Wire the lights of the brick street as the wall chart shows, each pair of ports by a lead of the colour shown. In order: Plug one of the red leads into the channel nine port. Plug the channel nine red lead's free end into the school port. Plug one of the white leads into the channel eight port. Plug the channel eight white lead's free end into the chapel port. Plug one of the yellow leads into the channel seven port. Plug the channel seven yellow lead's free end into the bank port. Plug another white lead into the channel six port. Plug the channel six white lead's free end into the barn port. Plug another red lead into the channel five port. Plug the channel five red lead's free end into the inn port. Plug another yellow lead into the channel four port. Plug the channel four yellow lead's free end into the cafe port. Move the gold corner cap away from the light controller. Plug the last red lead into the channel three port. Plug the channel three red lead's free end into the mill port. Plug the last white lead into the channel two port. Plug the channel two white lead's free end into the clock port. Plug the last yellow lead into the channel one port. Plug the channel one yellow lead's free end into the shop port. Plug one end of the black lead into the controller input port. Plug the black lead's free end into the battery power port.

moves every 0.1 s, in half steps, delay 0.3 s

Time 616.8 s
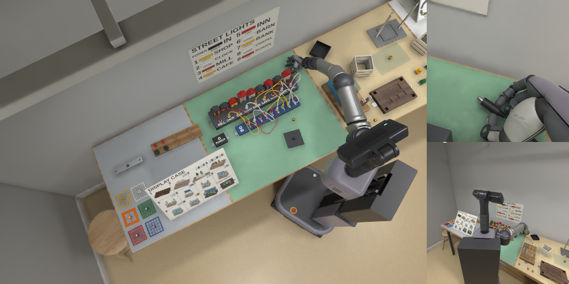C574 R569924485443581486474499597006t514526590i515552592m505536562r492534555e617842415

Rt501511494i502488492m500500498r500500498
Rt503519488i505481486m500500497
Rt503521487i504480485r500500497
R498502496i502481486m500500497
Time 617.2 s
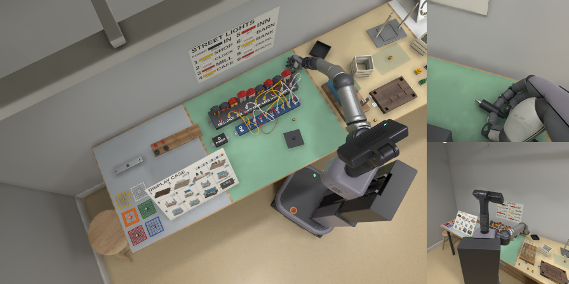C574 R569924485443581486474499597002t515527591i515548592m505536562r492534555e617842415

R498496496r500500498
R498484496m500500497r500500498
R498466496r500500498
R500448496t503516490i503484489m500500497r500500498
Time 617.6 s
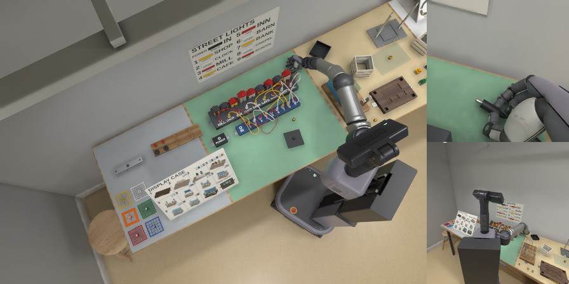C574 R569924485443581485474499597000t514529590i516546591m505536559r492534553e617842415

R500448496t502512494i502488493r500500498
R500458496t502509496i502491495m500500498r500500498
R500474498m500501498r500501498
Rt502509495r500501498
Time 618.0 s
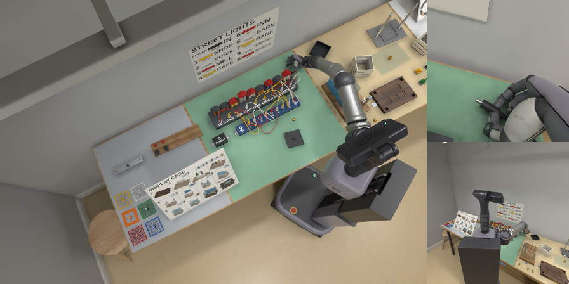C574 R569921485443581485474500597000t514529590i516546591m505536556r492534551e618838415

hold
hold
Rr500501499
hold
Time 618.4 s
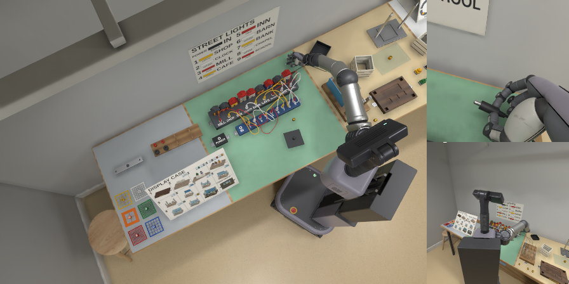C574 R569915485443581485474500597001t514528590i517546592m505537553r492534549e619834415

hold
hold
hold
R498498498
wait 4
R500498496e516502501
Rt503510495e534508504
Re546516506
Re546518504
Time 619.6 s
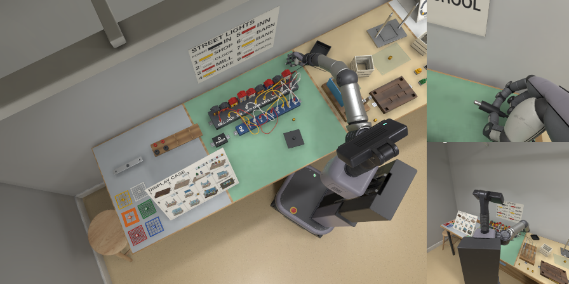C574 R569914485443581485474500597001t513528590i518546591m505537553r492536547e619834415

Re544520502
Re540522502
Re536524502
Re530522501
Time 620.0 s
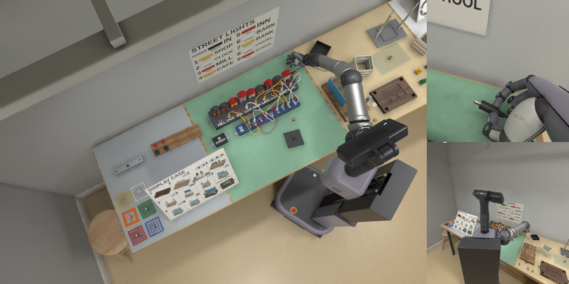C574 R569915485443581484474500597001t514528590i518546591m505537553r492536547e625835415

Re526518499
Re524518499
hold
R500496498
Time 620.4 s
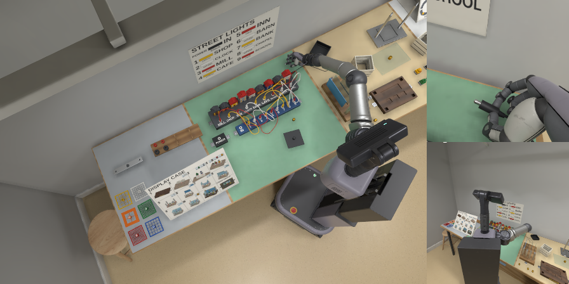C574 R569915485443581485474500597001t514528590i518546591m505537553r492536547e631839415

hold
hold
hold
hold
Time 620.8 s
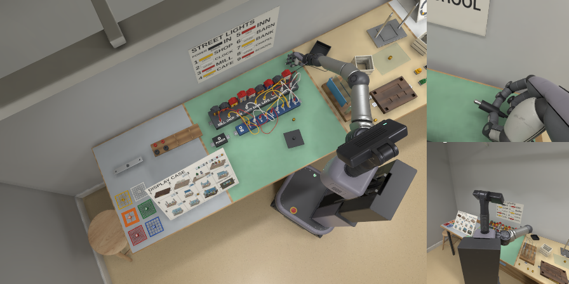C574 R569915485443581485474500597001t514528590i518546591m505537553r492536547e634841415

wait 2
R500484498
R500466498500500498500e522488497
R502432496502496494500e544484494
R506404492505492486500e562486491
R510374490509486476500t504511494i500489494e571490487
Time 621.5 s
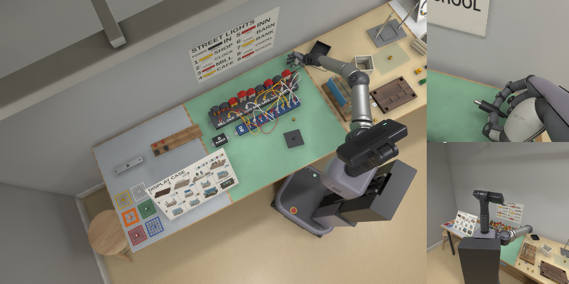C574 R569914485443581485474500597001t514528590i518546591m505537553r492536547e634840415

R517356489512482467500e563490485
R522344491518480459500t504513493i501488492
R525342489520478455500t503516491i502486490
R523344485522476453500t502517490i503484489
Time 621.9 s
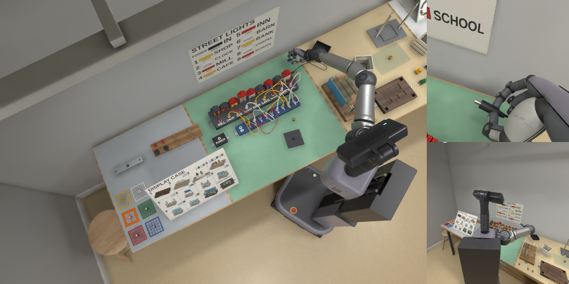C574 R569902483448583482469501595001t515528590i517546591m505537553r492536547e642838414

R521346481522474453500t502519489i504483488
R521346479524472453500t502521487i505482486
R519346479524472455500
R519346479526470457500t502520487e476448497
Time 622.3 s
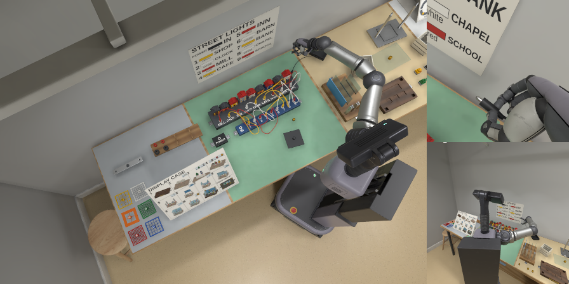C574 R573877482470595487458499591001t517529590i516546591m505537553r492536547e648834412

R517346477528472457500
R517348477530472459500
R517348477530472459500
R521348475530474461500
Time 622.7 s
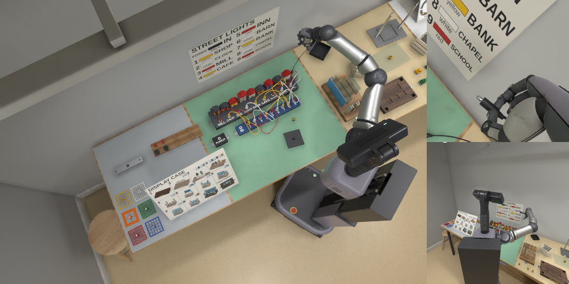C574 R577855480493600497446499584000t517529590i516546592m505537553r492536547e646826411

R521346473532474463500t501518489i504482487r500501500
R526346467532478467500t501516490i504484488e477444479
R528346463531480471500t500512494i503488492m500501499r500501499e477446477
R530346459529482473500t499510495i502490494
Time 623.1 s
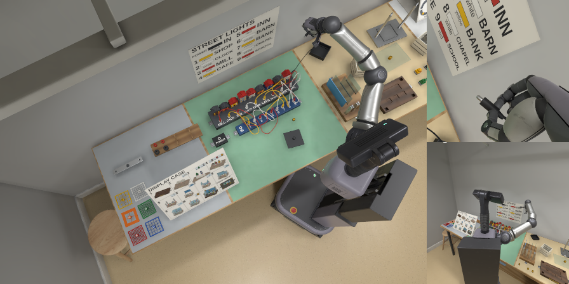C574 R581827477517597517431499573000t517529590i516546592m505537553r492536547e642816409

R532346457529484475500t500512494i503488492
R532346455529484475500t500509495i502490494
R532346453529484477500
R528354449527484481500m500500501r500499501
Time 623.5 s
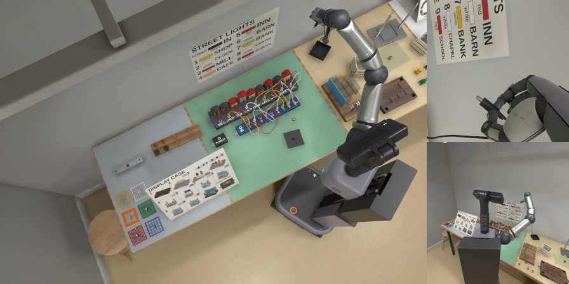C574 R586801472529588536423500564001t516529590i516546592m505538552r492537546e638806405

R521368441521486487500t501511495i502489493
R506394422506484496500t501513493i502487491e470450455
R488422403492484504500t502515492i503486490e472458459
R469454384475482513500t502517490i504484488e480468465
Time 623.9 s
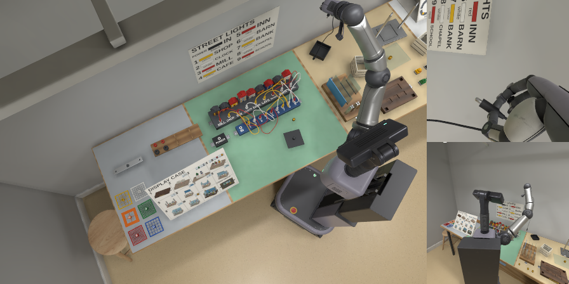C574 R592776466536577553417500556002t515528590i516546592m505538552r492537546e634794398

R456476370463482518500t501515492i503486490e486474465
R448490359455482522500t501513494i503488492
R447496355451480524500t501515492i503486490
R447498357449478522500t502517491i503484489
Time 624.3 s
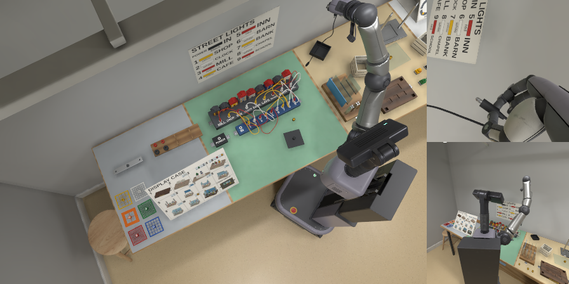C574 R591762452530578555412500548001t515529590i516546591m505538553r492536547e630787390

R448500361447474522500t503519489i504483487
R450500370443468517500t503520487i504481485
R452502378441462515500
R453502384439458511500e480498497
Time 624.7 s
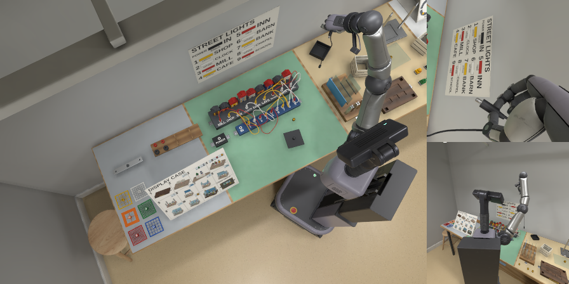C574 R582761428514593535407500538001t514529590i516546591m505538553r492536547e629784386

R455502388440454509500e480500499
R457500390440452505500e476502501
R457500390438450503500e468508507
R455500392438450497500e461514512
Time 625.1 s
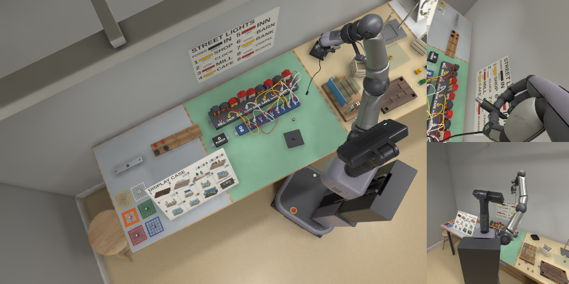C574 R574761407501600506402500518001t514529590i516546591m505538553r492536547e626783385

R455502394438450493500e457518518
R459500402444454489500e455520518
R464500410451460488500e457520516
R473500431462470490500e465518512
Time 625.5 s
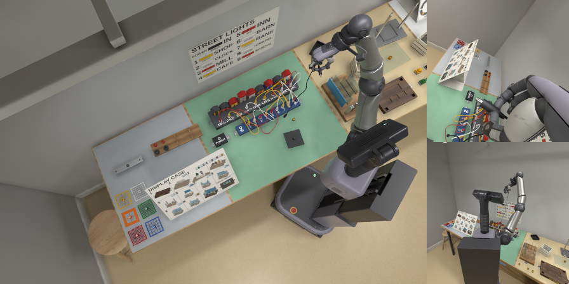C574 R568761387503596473400500490001t514529590i516546591m505538553r492536547e621784385

R480500451472478493500e476514509
R489500471484488495500t503518489i504482487
Rt502514492i503486490m500500499r500501499
Rt501509495i502490494
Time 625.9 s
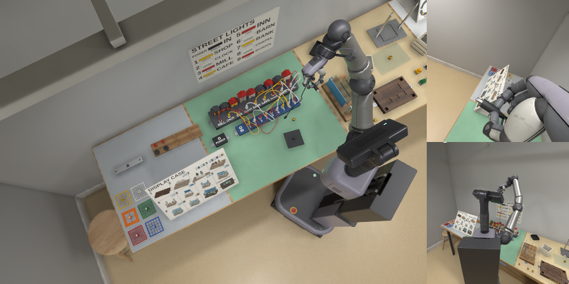C574 R562761372518585450406501467000t514529590i516546591m505538553r492536547e614786388

hold
hold
hold
hold
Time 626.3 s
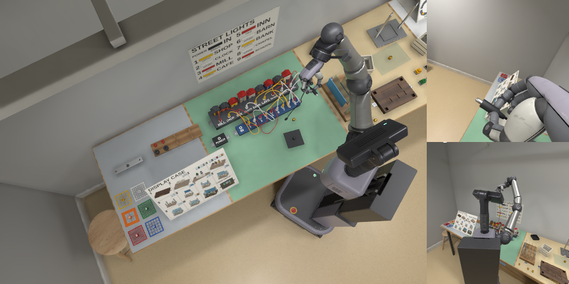C574 R561761369523581445408500462001t514529590i516546591m505538552r492537546e613787388

R498500496
R496500496
hold
hold
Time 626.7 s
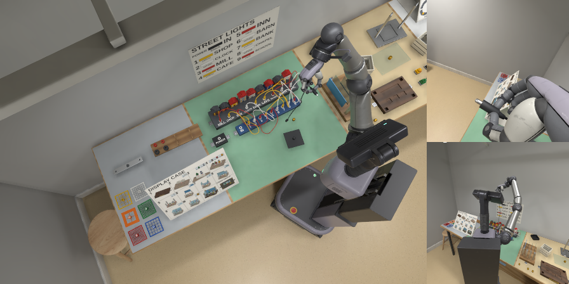C574 R561761369523581445408500462002t514528590i516546591m505538552r492537546e613787388

hold
hold
hold
hold
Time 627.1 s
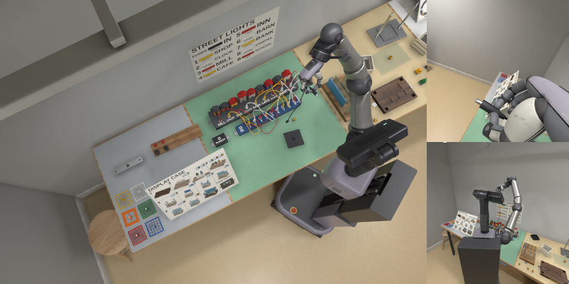C574 R561762369523581445408500462002t514528590i516546591m505538552r492537546e613787388

hold
hold
hold
hold
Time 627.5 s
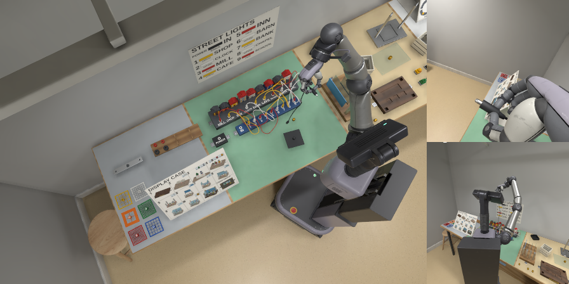C574 R561762369523581445408500462002t514528590i516546591m505538552r492537546e613787388

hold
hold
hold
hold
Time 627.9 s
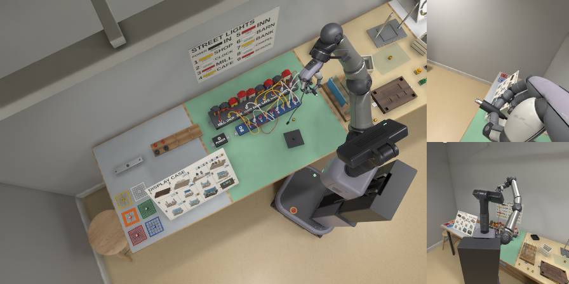C574 R561762369523581445408500462002t514528590i516546591m505538552r492537546e613787388

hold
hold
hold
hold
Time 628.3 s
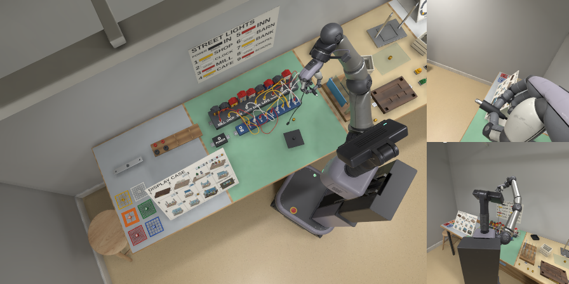C574 R561762369523581445408500462002t514528590i516546591m505538552r492537546e613787388

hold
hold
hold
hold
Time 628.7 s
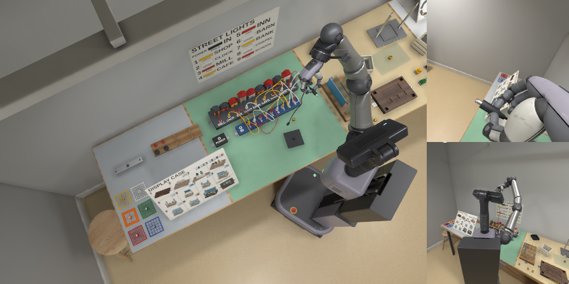C574 R561762369523581445408500462002t514528590i516546591m505538552r492537546e613787388

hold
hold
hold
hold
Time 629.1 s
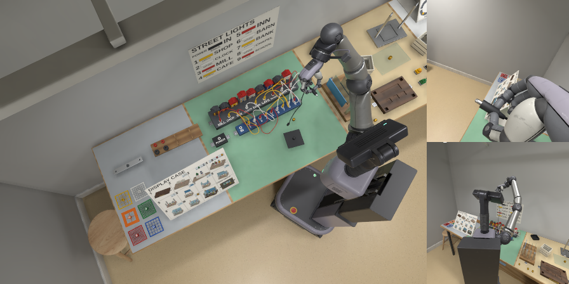C574 R561762369523581445408500462002t514528590i516546591m505538552r492537546e613787388

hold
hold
B500503499
B501511494
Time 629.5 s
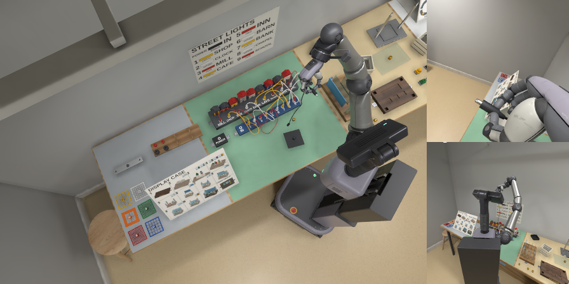C574 R561762369523581445408500462002t514528590i516546591m505538552r492537546e613787388

B502523488
B503535483
B504546478
B505554473
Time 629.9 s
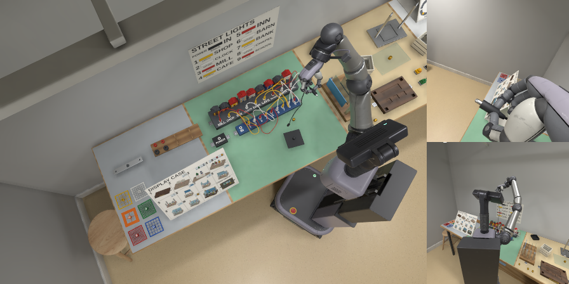C574 R561762368522580445407500463002t514528590i516546591m505538552r492537546e612787387

B506560470
B507563468
B507564468
B506562469
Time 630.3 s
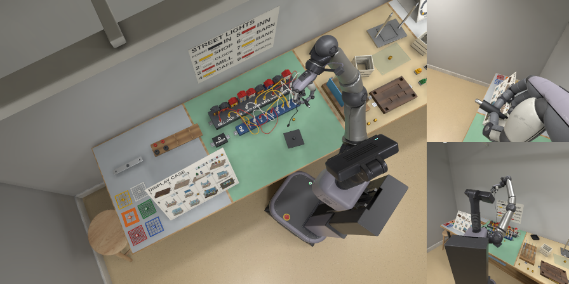C574 R552761356519581444405500469002t514528590i516546591m505538552r492537546e605787373

B505558471
B505551474
B504543478
R502500502 B503533483
